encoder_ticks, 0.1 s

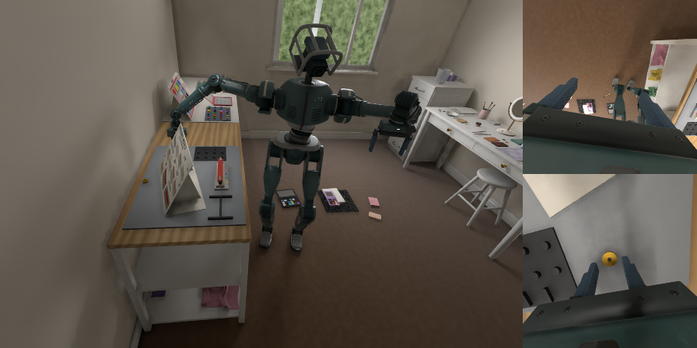R joints 78 114 -119 68 -56 52 -75, 108 -727 54, 16 4 -99, 24 -97 0, 42. L joints 108 52 -80 83 99 -116 34, 478 328 400, 0 0 -100, 0 -100 0, 110. Torso joints 413. Base. Camera 1451 -95 906, -81 -6 -59, -13 99 7
2932,3342,694,2822,1414,2644,1198,42,3279,2642,1140,2995,3175,733,2436,110,413,0,0,2048

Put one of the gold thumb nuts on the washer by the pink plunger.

2948,3326,656,2811,1430,2624,1190,42,3279,2642,1140,2995,3175,733,2436,110,413,0,0,2048
